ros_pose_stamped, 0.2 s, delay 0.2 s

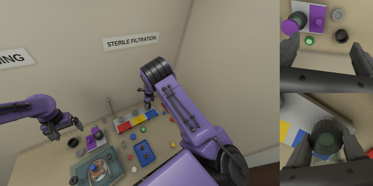R 522 -350 82, 0 0 -100, 64 -77 0, 55. L 471 160 233, 0 0 -100, 7 100 0, 94. Base. Camera 122 -42 696, 63 -36 -69, -50 -87 0
right_pose: {position: {x: 0.5220, y: -0.3497, z: 0.0818}, orientation: {x: 0.940, y: 0.340, z: -0.002, w: 0.001}}
right_gripper: {position: 0.0551}
left_pose: {position: {x: 0.4707, y: 0.1602, z: 0.2327}, orientation: {x: -0.037, y: -0.999, z: -0.001, w: 0.000}}
left_gripper: {position: 0.0940}
base: {forward: 0.0000, left: 0.0000, turn_left: 0.000}

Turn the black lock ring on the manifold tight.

right_pose: {position: {x: 0.5219, y: -0.3488, z: 0.0816}, orientation: {x: 0.830, y: 0.558, z: -0.002, w: 0.001}}
right_gripper: {position: 0.0701}
left_pose: {position: {x: 0.4708, y: 0.1606, z: 0.2326}, orientation: {x: -0.037, y: -0.999, z: -0.001, w: 0.000}}
